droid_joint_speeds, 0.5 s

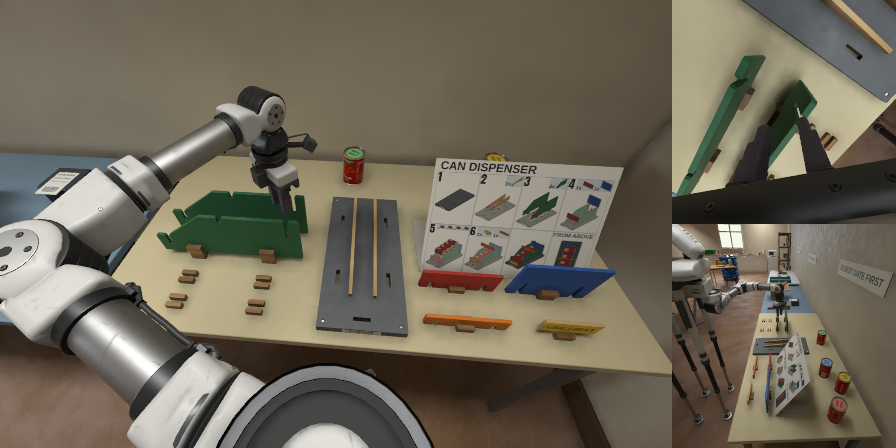R joints -61 97 84 103 81 94 12, 729 78 202, 0 0 -100, -81 -58 0, 30. Torso joints 663. Base. Head -5 48. Camera 249 -7 653, 67 -6 -74, -9 -100 0

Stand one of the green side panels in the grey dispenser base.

[-0.20, 0.05, -0.15, -0.24, -0.05, 0.16, 1.11, 0.73, 0.000, 0.000, 0.000, 0.000, 0.00, 0.00]
